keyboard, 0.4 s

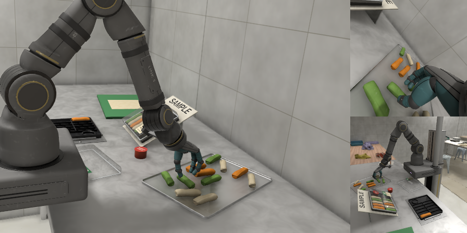R 74 468 960, 6 100 4, 83 -7 56, 28, tips 13 19 104, 18 59 105, 3 59 105. Base. Camera 510, 3 30 95, 100 -9 0

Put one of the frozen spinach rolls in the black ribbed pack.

> d1 f15
